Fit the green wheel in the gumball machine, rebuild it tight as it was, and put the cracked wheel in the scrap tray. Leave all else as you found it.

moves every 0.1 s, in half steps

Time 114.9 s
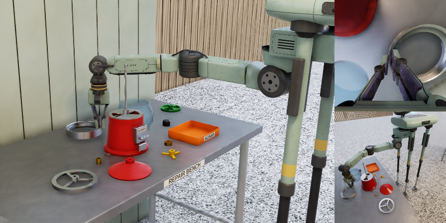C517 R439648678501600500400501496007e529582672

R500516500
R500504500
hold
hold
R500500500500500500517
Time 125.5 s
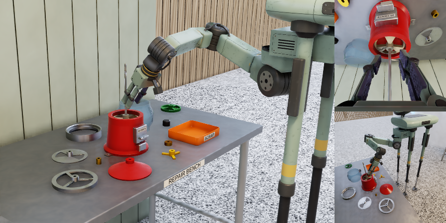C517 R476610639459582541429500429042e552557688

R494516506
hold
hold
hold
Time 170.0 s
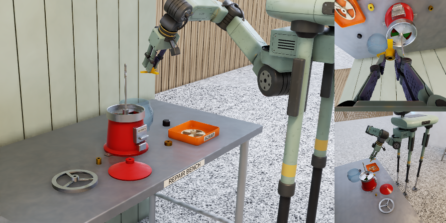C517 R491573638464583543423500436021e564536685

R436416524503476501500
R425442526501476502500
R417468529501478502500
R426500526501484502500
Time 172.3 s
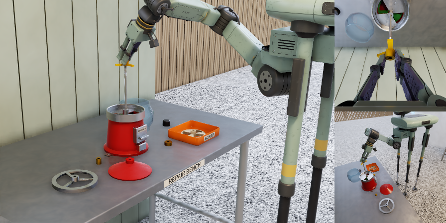C517 R469571646455582536438500421021e560541686

R500518500
R500540500e494522508
R500562500
R500574500
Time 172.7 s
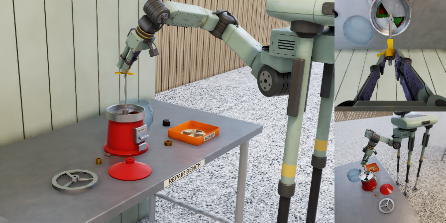C517 R469581646455582536438500422021e559545687

R500582500
R500584500
R500584500
R500582500e491540512
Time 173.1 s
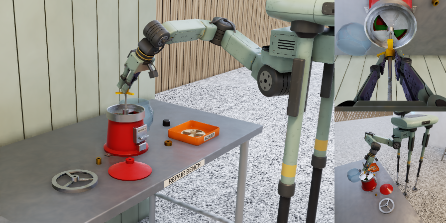C517 R469599646455582536438500422021e558552690

R500572500e491540510
R502562499
R502548499
R500530500
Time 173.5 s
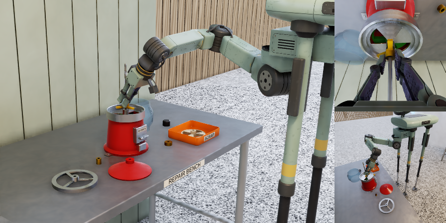C517 R469612646455582536438500422021e557559692

R500514500
R500504500
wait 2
R500500500500500500521
hold
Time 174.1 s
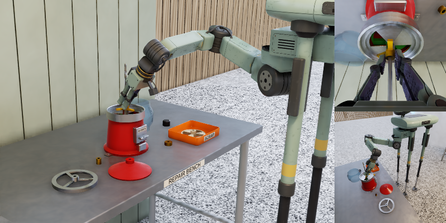C517 R469613646455582536438500422021e557560692

hold
hold
hold
hold
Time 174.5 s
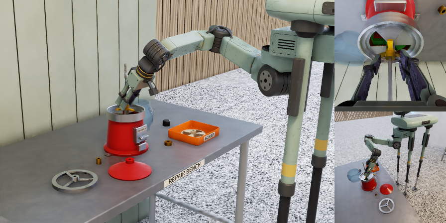C517 R469613646455582536438500422042e557560692

R505490496
R515474488
R525456481
R532442476
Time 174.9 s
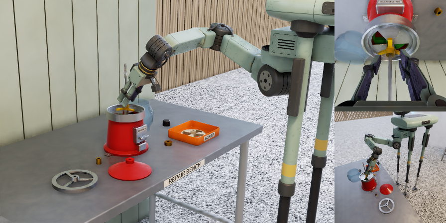C517 R472607643455582536438500421042e557557691

R529444469500502500500
R521460463500506500500
R503484448499512498500
R485510427499518498500
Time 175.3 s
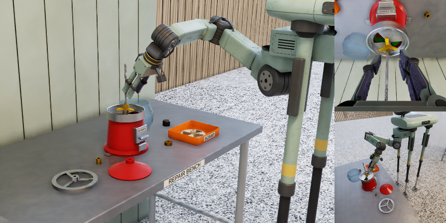C517 R476599635456582537435500424042e554551687

R470536415500522500500e403506424
R459556413500526500500e397522413
R451572415500528500500e401532405
R450580424500526500500e414542407
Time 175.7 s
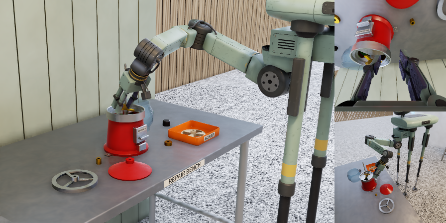C517 R468610616465582545421500438042e532554668

R450584437500524500500e430546414
R451590445500522500500e444530414
R454586453499520503500e456530422
R461570463499516503500
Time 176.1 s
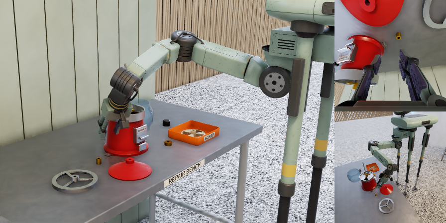C517 R457628603474582551412501453042e519562649

R472554474498512501500
R480538484498508501500
R487522492
R494510496
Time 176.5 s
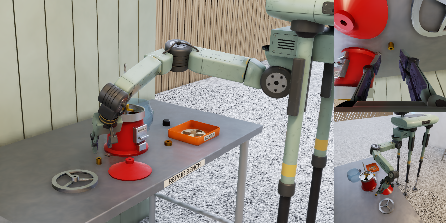C517 R453637599477582553408500460042e515568641

hold
R500500500500500500500
hold
hold
R496518512
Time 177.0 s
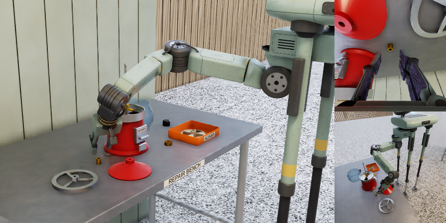C517 R452638599477582553408500460042e515568641

R490536525
R485552535
R485556535
R487546530
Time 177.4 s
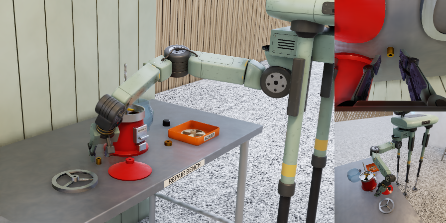C517 R449649606477582553408500460042e515573644

R490530520
R495514510
hold
hold
R502500499500500500460
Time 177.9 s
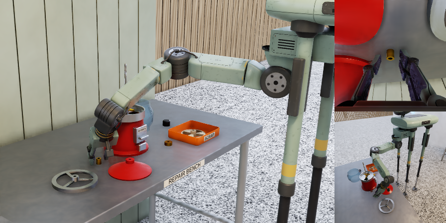C517 R448652608477582552409500460042e515575645

R500500500500500500460
R500500500500500500460
hold
hold
